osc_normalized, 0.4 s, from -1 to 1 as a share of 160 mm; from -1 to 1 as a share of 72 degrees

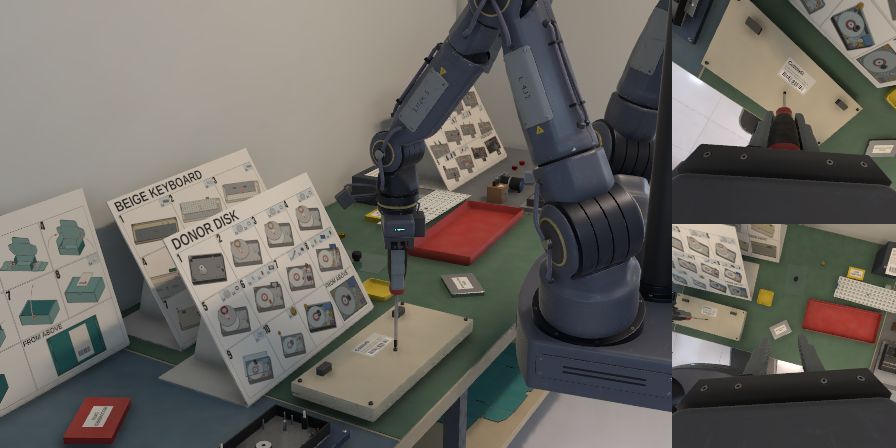R 328 -328 463, 39 5 -92, 15 -99 1, 38. L 378 78 171, 0 0 -100, 38 -92 0, 29. Base. Camera -45 1360 754, 36 -87 -34, -93 -37 -2

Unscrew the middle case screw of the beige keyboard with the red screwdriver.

[0.000, 0.002, 0.001, 0.000, 0.000, 0.000, 0.30, 0.009, 0.006, -0.004, 0.000, 0.000, -0.710, 0.99, 0.000, 0.000, 0.000]
